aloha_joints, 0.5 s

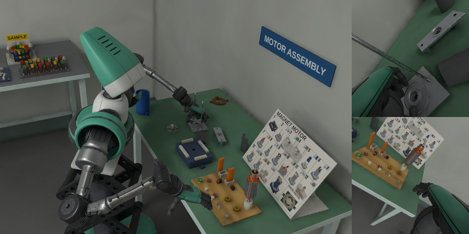R joints -11 66 46 118 88 -85 -13, 409 -410 169, 1 1 -100, 90 43 1, 96, tips 16 -23 118, 21 116 118, 4 117 119, -12 117 116, -28 113 96. L joints 108 96 -117 133 -140 64 -117, 417 375 17, -3 11 -99, -97 -26 0, 28, tips 16 -17 107, 16 -77 108, 6 -44 74, -10 -40 66, -22 -39 60. Torso joints 231. Base. Camera 414 -1354 1161, -6 84 -54, 100 9 3
[1.893, 1.678, -2.048, 2.316, -2.435, 1.115, -2.036, 0.29, 0.016, -0.017, 0.107, 0.016, -0.077, 0.108, 0.006, -0.044, 0.074, -0.010, -0.040, 0.066, -0.022, -0.039, 0.060, -0.191, 1.145, 0.794, 2.053, 1.535, -1.482, -0.219, 1.00, 0.016, -0.023, 0.118, 0.021, 0.116, 0.118, 0.004, 0.117, 0.119, -0.012, 0.117, 0.116, -0.028, 0.113, 0.096, 0.231, 0.000, 0.000, 0.000]

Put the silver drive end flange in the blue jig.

[1.867, 1.663, -2.066, 2.301, -2.471, 1.088, -2.005, 0.29, 0.016, -0.017, 0.107, 0.016, -0.077, 0.108, 0.006, -0.044, 0.075, -0.010, -0.040, 0.066, -0.022, -0.039, 0.060, -0.191, 1.146, 0.794, 2.053, 1.535, -1.481, -0.219, 1.00, 0.015, -0.023, 0.118, 0.021, 0.116, 0.118, 0.004, 0.117, 0.119, -0.012, 0.117, 0.115, -0.029, 0.114, 0.096, 0.231, 0.000, 0.000, 0.000]
